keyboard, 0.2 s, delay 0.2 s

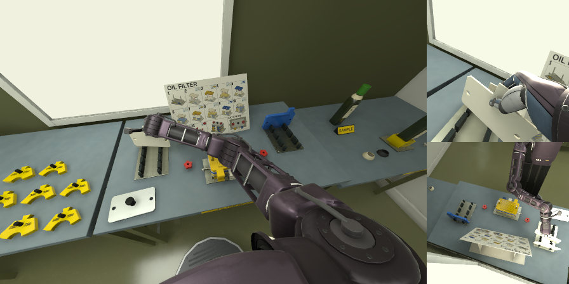R -288 454 430, -41 91 6, -21 -16 96, 0, tips 15 35 104, 18 46 105, 3 42 105, -10 40 101, -22 40 91. Base. Head -20 50. Camera 600, 0 77 64, 100 0 0

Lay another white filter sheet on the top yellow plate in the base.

> d35 r6 s10 i8 q2 j3
